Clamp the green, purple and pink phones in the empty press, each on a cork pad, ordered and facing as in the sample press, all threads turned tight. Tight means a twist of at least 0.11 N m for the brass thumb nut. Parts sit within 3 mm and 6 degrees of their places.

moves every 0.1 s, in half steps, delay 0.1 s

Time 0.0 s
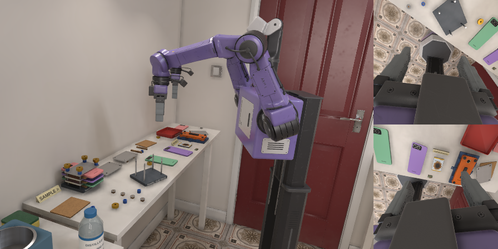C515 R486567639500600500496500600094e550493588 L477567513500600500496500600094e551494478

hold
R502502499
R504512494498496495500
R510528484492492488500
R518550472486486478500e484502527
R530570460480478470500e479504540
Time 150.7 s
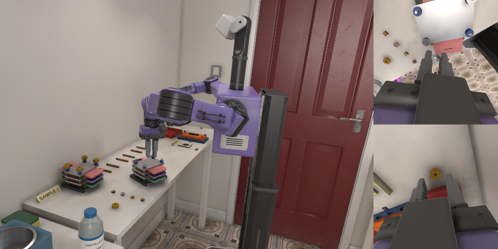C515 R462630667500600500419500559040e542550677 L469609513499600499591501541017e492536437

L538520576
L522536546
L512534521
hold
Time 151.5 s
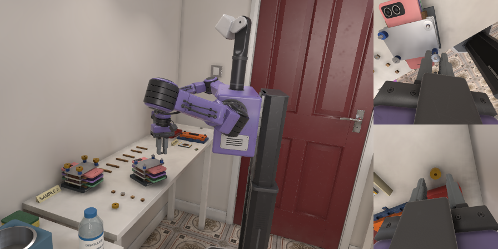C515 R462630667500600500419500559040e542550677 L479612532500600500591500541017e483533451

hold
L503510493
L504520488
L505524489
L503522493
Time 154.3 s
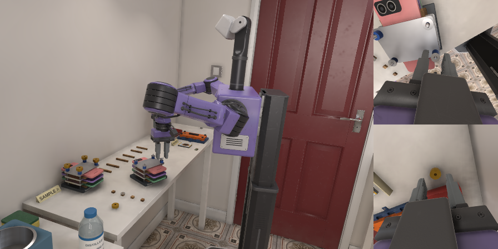C515 R462630667500600500419500559040e542551677 L479616530500600500591500541027e483536450

hold
hold
hold
L495478496500500500503
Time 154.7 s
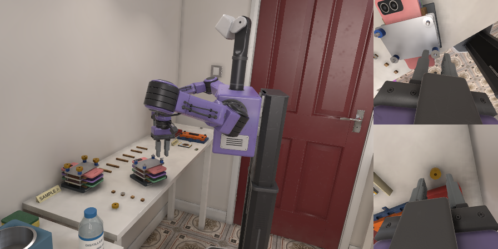C515 R462630667500600500419500559040e542551677 L479614530500600500591500541027e483535450

L490458490
L475450471e526492463
L459458448
L436482418
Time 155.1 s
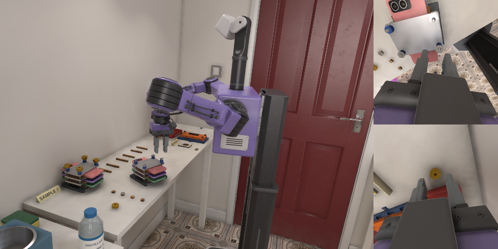C515 R462630667500600500419500559040e542550677 L477608527500600500591500541030e486533447

L417506397
L407522382500502500500e550552425
L404530377e549554433
L404540377e545550442
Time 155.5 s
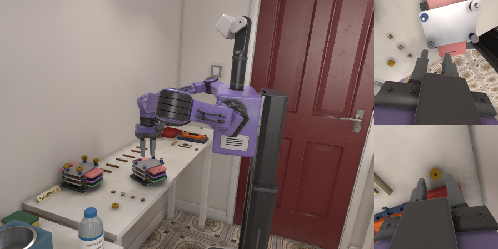C515 R462630667500600500419500559040e542550677 L463609511500600501591500540030e493538435

L408554383e532548461
L423578402
L442598426
L466598453
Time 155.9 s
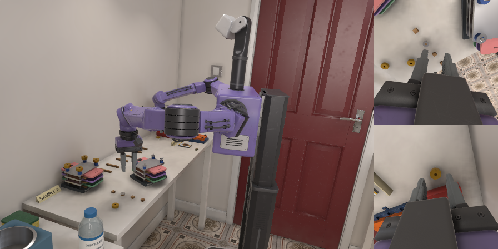C515 R462630667500600500419499559040e542551677 L449618492500600501592499540030e499546427

L481582476
L493550490
L498524497
hold
